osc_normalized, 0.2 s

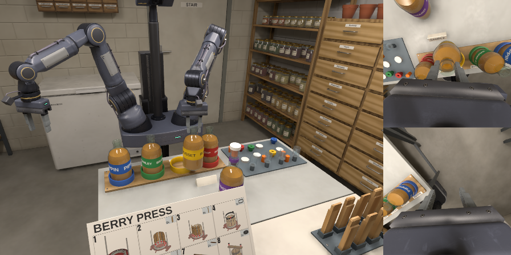R 280 -542 1031, 0 0 -100, -49 -87 0, 60. L 407 64 989, 7 -2 -100, -24 -97 0, 37. Base. Camera 1269 -271 1447, -84 32 -43, 34 94 2

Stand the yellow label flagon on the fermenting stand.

[0.000, 0.000, 0.000, 0.000, 0.000, 0.000, -0.10, -0.236, -0.136, -0.017, -0.001, 0.011, -0.082, 1.00, 0.000, 0.000, 0.000]
